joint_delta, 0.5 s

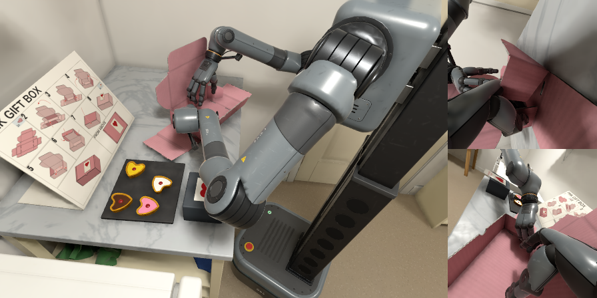R joints 25 16 -28 98 54 -85 -45, 521 -17 92, 1 -1 -100, 5 100 -1, 81, tips 17 -3 123, 28 94 127, 6 95 125, -17 97 121. L joints 10 49 -45 111 42 -24 -62, 539 117 34, 73 -4 -69, 5 100 -1, 0, tips 16 -39 121, 24 -52 123, 6 -52 122, -13 -53 120. Torso joints 734. Base. Camera 33 660 646, 35 -61 -71, -83 -55 6

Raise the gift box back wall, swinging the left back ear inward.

R446508481628467471563495t500508500i500504498m500494500r500494500 L505496493482508508492500t504476489i499514493m500507497r500503499 T499 B500500500
